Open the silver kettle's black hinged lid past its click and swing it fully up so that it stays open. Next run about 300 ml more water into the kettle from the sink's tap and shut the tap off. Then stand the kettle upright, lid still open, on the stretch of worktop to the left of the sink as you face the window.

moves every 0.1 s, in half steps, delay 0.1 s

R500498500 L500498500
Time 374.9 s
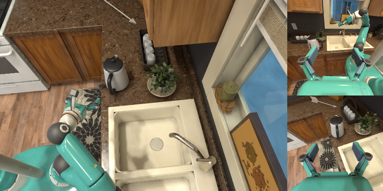C560 R431681347512550586598508482096e464688250 L322674364600507494494499400096e273655297

R498498502501504506500
R495498505501510518497
R491498509501516530500
R492500515503524542500
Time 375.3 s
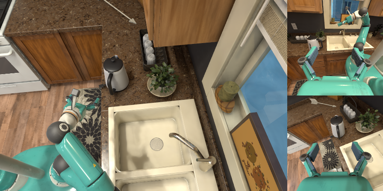C560 R431681348512550586596517477093e463687250 L323674364600507494494499400096e273655297

R491502522505532556500
R490506526504538566495
R489508530505542570500
R491508534506542574497
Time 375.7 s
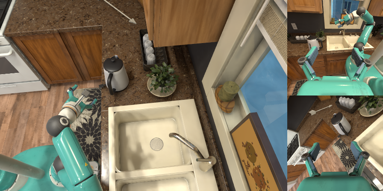C560 R429682353511553584570556456088e454680246 L322674364600507494494499400096e273655297

R493510533506542576500
R493510533506544576497
R494510535506542576500
R496510537506542576500
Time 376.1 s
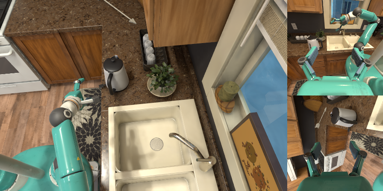C560 R427685361508554584512583445083e443671245 L322674364600507494494499400096e273655297

R496510537506542576500
R495512535506540576495
R498512537506540576500
R500510536506540576497
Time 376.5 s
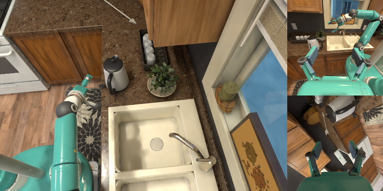C560 R426688370503553585449573456078e435664249 L322674364600507494494499400096e273655297

R500510538506540576500
R502512538506542576500
R502512538506540576497
R504512536506540576495
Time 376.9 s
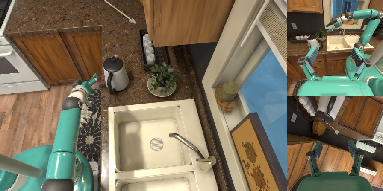C560 R427691378500550587407531482074e430658255 L322674364600507494494499400096e273655297

R506512536506540576500
R508512537506538578497
R508514537506538578500
R510514537506538578500
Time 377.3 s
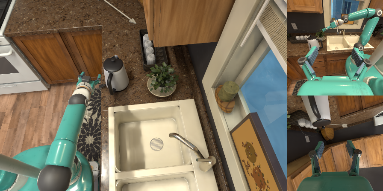C560 R428694387498545589404473511068e428654263 L322674364600507494494499400096e273655297

R510514535506538576500
R510514535506538576495
R512514535508536578500
R514514536508536578497
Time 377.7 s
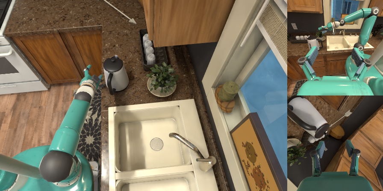C560 R431697395500539592442425532063e428652272 L322674364600507494494499400096e273655297

R514514534509534580500
R516514534511534579500
R518516534511536579500
R518516534509536580495
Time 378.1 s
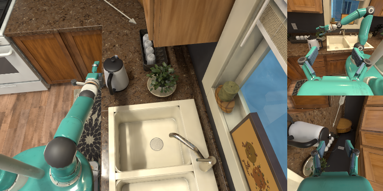C560 R434701403503533594504406533060e429651282 L322674364600507494494499400096e273655297

R518516534509534580500
R518518534509534580497
R519518531509534580500
R519518531510536577500
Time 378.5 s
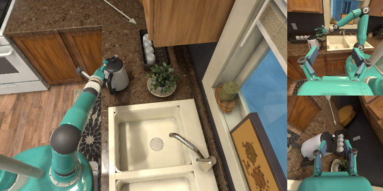C560 R438706411509530595564426517053e431651292 L322674364600507494494499400096e273655297

R517520532510534575500
R515520530510532573496
R514518524508528565500
R511514520509524553500
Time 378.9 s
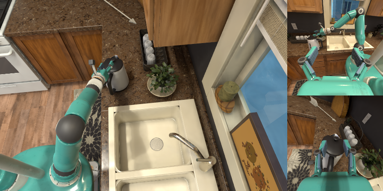C560 R442710418516530594596472492049e433653302 L322674364600507494494499400096e273655297

R508512513506518539500
R506508509504512526500
R505502503502508514500
hold
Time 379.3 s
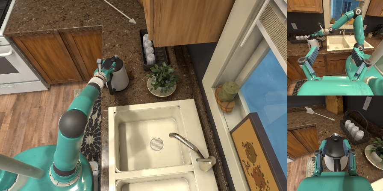C560 R443713421520531593598499480049e433654307 L322674364600507494494499400096e273655297

hold
R498498500
R500498500500500500497
R501502508502500500500
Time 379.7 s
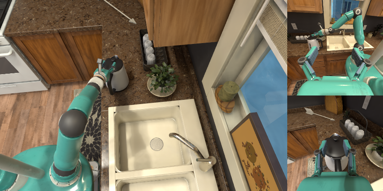C560 R443713421520531593598500479049e433654307 L322674364600507494494499400096e273655297

R505510521506500499495
R508516535510500498500
R509520541512500498500
R508518537510500498500
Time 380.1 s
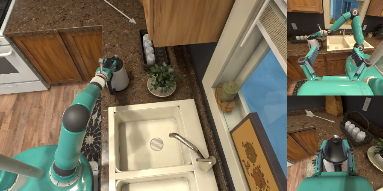C560 R445716426520526594598500479044e434656313 L322674364600507494494499400096e273655297

R507514531508500497500
R505506517506500497500
R503500506
hold
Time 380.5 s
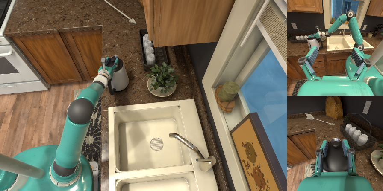C560 R446719432521521596598500479044e436660321 L322674364600507494494499400096e273655297

R500498498500500500460
R500498498500500500460
R500498500500500500460
R500498498500500500460
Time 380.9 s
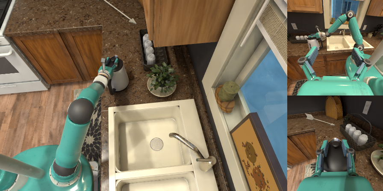C560 R446719432521521596598500479036e436661321 L322674364600507494494499400096e273655297

R500498498
hold
hold
hold
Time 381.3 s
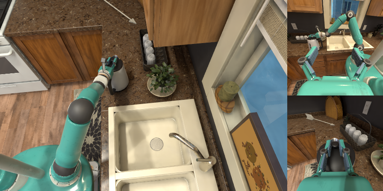C560 R446719432521521596598500479023e436661322 L322674364600507494494499400096e273655297

R500498498506500499500
R500498498512500498500
R500498498514500498500
R500498498514500498500
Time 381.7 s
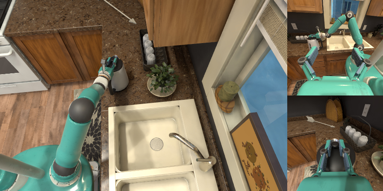C560 R446719432521515597598500479023e436661323 L322674364600507494494499400096e273655297

R500498500516500497500
R500500502520500497500
R501504504520500497500
R501510504518500497500
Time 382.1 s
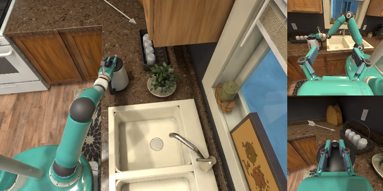C560 R446718432521508597598500479023e437662324 L322674363600507494494499400096e273655297

hold
hold
hold
R500502500508500499500
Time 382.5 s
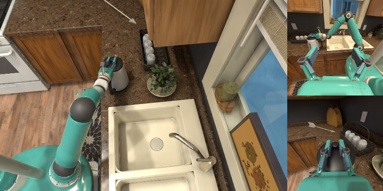C560 R446717432521506598598500479023e437663325 L322674363600507494494499400096e273655297

R499488492502500500500
R497472482494500501500
R496458472486500502500
R494458464484500503500
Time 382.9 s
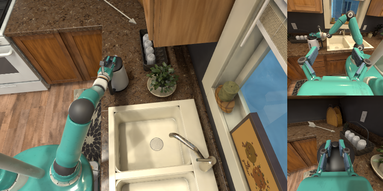C560 R446714430521509597598500479023e436661321 L323675364600507494494499400096e273655297

R494464462485500505500
R494472462485500505500
R493476459484500503500
R492484453484498503500
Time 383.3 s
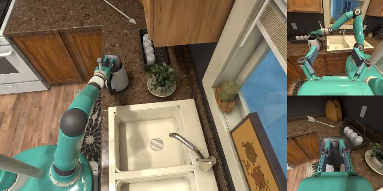C560 R444707422521522595598500478023e434655308 L322674364600507494494499400096e273655297

R492490453485498505500
R494498461485500505500
R495502470488500502525
R497504482
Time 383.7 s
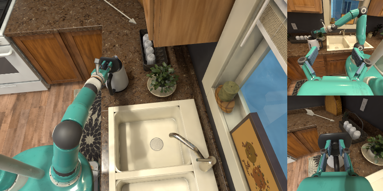C560 R443705412520532592598500479023e432652296 L322674364600507494494499400096e273655297

hold
hold
hold
hold
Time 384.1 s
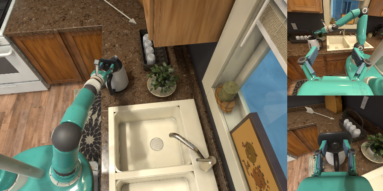C560 R443706411520534592598500479048e432652294 L322674364600507494494499400096e273655297

hold
hold
hold
hold
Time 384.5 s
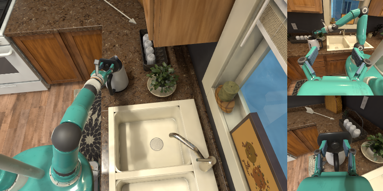C560 R443706411520534592598500479048e432652294 L322674364600507494494499400096e273655297

R500496500
hold
R500496498
R500496498
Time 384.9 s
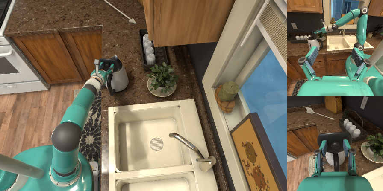C560 R443706411520534592598500479048e432652294 L322674364600507494494499400096e273655297

hold
hold
R495492483
R490488465498500498500
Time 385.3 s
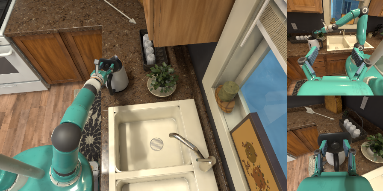C560 R443705411520534592598500479048e432652294 L322674364600507494494499400096e273655297

R481496456496500488500
R475512459494500477500
R475524472491500467500
R477530481486502466500
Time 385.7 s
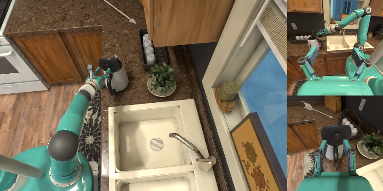C560 R438706402524534591597487479048e431651287 L322674364600507494494499400096e273655297

R477530485484502466500
R477528485482500466500
R480526487480500467500
R480524489480500467500
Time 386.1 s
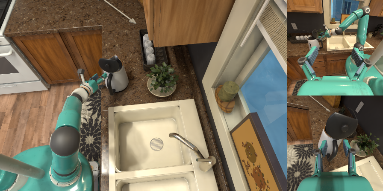C560 R433713399534538586590460482048e431651291 L322674364600507494494499400096e273655297

R482522489479498469500
R484522488479498469500
R486522490479500471500
R487522494477500471500
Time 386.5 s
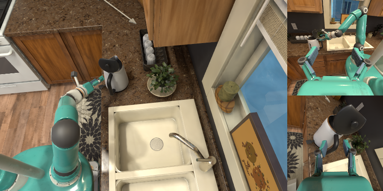C560 R429719397543542580577437491048e430651297 L322674364600507494494499400096e273655297

R487520496475500472500
R489518496475502472503
R493518495475502472500
R493518497476502474504
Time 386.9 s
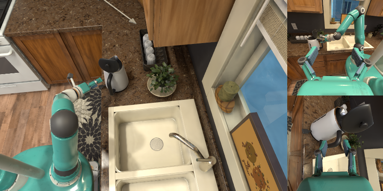C560 R427724396553546571562422504050e427652306 L322674364600507494494499400096e273655297

R494518499474504474500
R496518501472506474500
R498518500472506476500
R498518500472506478503
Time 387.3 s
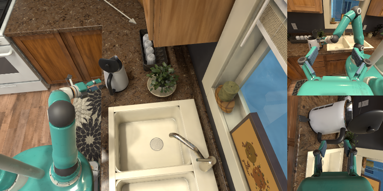C560 R426728396565548559546413520052e422653316 L322674364600507494494499400096e273655297

R500518502472508478500
R501518504470510478500
R501518506471512480500
R503518508471514484505
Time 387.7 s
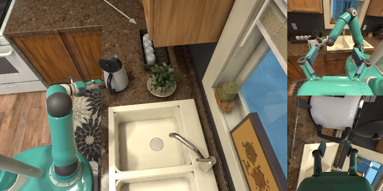C560 R426733396576548544534413537055e416657327 L322674364600507494494499400096e273655297

R505518507470516487500
R507518507470516487503
R508518509470518491500
R508520509468520493503
